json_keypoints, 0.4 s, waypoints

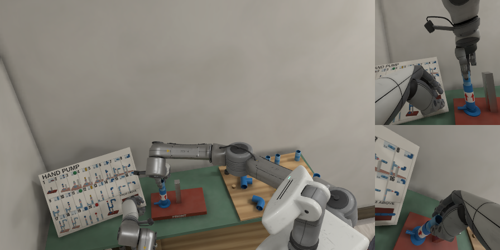R 799 -26 167, 4 1 -100, 69 -72 2, 18, tips 16 34 134, 26 68 136, 7 69 135, -11 47 60. L 767 104 139, 37 -58 -72, -86 9 -51, 12, tips 16 -37 134, 26 -64 135, 6 -65 135, -11 -44 71. Base. Camera -209 504 1300, 67 -46 -58, -60 -80 -6
{"right": {"points": [794.7, -26.6, 286.7, 786.0, -12.0, 166.3, 812.5, -39.6, 167.2], "thumb": [15.9, 34.2, 134.2], "index": [25.9, 68.0, 135.8], "middle": [7.0, 69.3, 134.7], "ring": [-11.5, 46.9, 60.2]}, "left": {"points": [722.2, 173.9, 226.2, 753.0, 105.4, 131.2, 780.3, 102.7, 147.4], "thumb": [16.3, -36.6, 134.1], "index": [25.5, -64.4, 135.5], "middle": [6.4, -65.0, 135.2], "ring": [-10.7, -43.7, 71.0]}, "base": [0.0, 0.0, 0.000]}

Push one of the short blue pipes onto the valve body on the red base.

{"right": {"points": [795.5, -25.1, 272.8, 791.3, -16.9, 152.6, 807.4, -33.7, 153.2], "thumb": [15.9, 56.2, 126.2], "index": [24.3, 54.9, 131.7], "middle": [6.6, 59.2, 130.7]}, "left": {"points": [722.3, 173.6, 226.3, 752.9, 105.3, 131.1, 780.5, 102.5, 147.4], "thumb": [16.1, -36.4, 134.1], "index": [25.5, -64.5, 135.5], "middle": [6.4, -65.1, 135.3], "ring": [-10.7, -43.6, 70.3]}}
